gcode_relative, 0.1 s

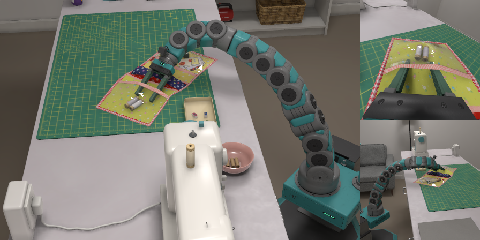R 490 -507 921, 87 5 -50, 9 -99 6, 52. Camera 1549 587 1975, -59 -52 -61, -65 76 -2

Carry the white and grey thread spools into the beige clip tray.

G91 G1 X0.0 Y0.0 Z0.0 A0.0 B0.0 C0.0 S52.2
